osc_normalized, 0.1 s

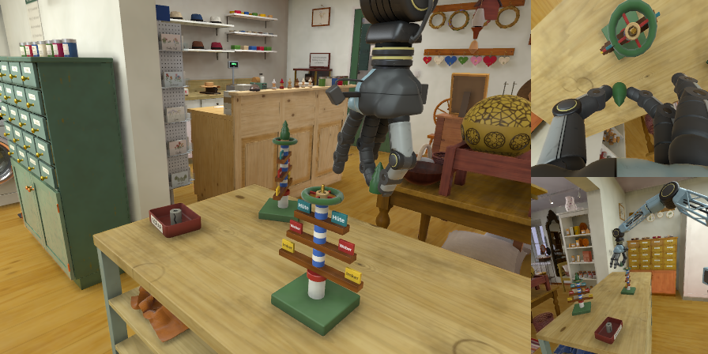R 505 -671 248, 0 -1 -100, 83 56 0, 21, tips 0 -23 175, 30 95 177, 0 21 177, -30 95 176. Camera -91 -700 431, 89 34 -31, 37 -93 1

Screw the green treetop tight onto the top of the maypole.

[-0.024, 0.048, 0.032, 0.002, 0.002, 0.108, 0.92, 0.000, 0.000, 0.000, 0.000, 0.000, 0.000, 0.000, 0.000, 0.000, 0.000, 0.000, 0.000]
